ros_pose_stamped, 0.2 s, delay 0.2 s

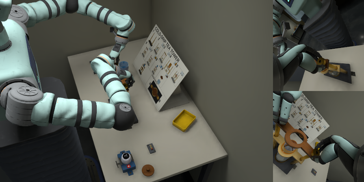R 418 -4 1051, -1 1 -100, 100 5 -1, 20, tips 12 23 104, 19 56 105, 3 55 105. L 419 146 1051, -1 0 -100, 73 68 -1, 20, tips 11 -23 104, 18 -57 105, 3 -55 105. Base. Camera 172 -863 2012, 22 63 -75, 94 -35 -1
right_pose: {position: {x: 0.4176, y: -0.0044, z: 1.0515}, orientation: {x: -0.690, y: -0.724, z: -0.003, w: 0.007}}
right_gripper: {position: 0.0199}
right_thumb: {thumb_x: 0.0118, thumb_y: 0.0228, thumb_z: 0.1043}
right_index: {index_x: 0.0190, index_y: 0.0558, index_z: 0.1052}
right_middle: {middle_x: 0.0029, middle_y: 0.0547, middle_z: 0.1051}
left_pose: {position: {x: 0.4190, y: 0.1462, z: 1.0511}, orientation: {x: -0.397, y: -0.918, z: 0.003, w: 0.002}}
left_gripper: {position: 0.0203}
left_thumb: {thumb_x: 0.0113, thumb_y: -0.0232, thumb_z: 0.1038}
left_index: {index_x: 0.0179, index_y: -0.0569, index_z: 0.1052}
left_middle: {middle_x: 0.0034, middle_y: -0.0552, middle_z: 0.1051}
base: {forward: 0.0000, left: 0.0000, turn_left: 0.000}

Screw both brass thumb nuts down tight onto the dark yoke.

right_pose: {position: {x: 0.4180, y: -0.0037, z: 1.0530}, orientation: {x: -0.722, y: -0.692, z: -0.002, w: 0.000}}
right_gripper: {position: 0.0050}
right_thumb: {thumb_x: 0.0150, thumb_y: 0.0428, thumb_z: 0.0975}
right_index: {index_x: 0.0175, index_y: 0.0423, index_z: 0.1007}
right_middle: {middle_x: 0.0033, middle_y: 0.0494, middle_z: 0.1032}
left_pose: {position: {x: 0.4177, y: 0.1487, z: 1.0517}, orientation: {x: -0.440, y: -0.898, z: -0.001, w: 0.005}}
left_gripper: {position: 0.0052}
left_thumb: {thumb_x: 0.0150, thumb_y: -0.0388, thumb_z: 0.0989}
left_index: {index_x: 0.0176, index_y: -0.0445, index_z: 0.1016}
left_middle: {middle_x: 0.0033, middle_y: -0.0487, middle_z: 0.1025}
base: {forward: 0.0000, left: 0.0001, turn_left: 0.000}
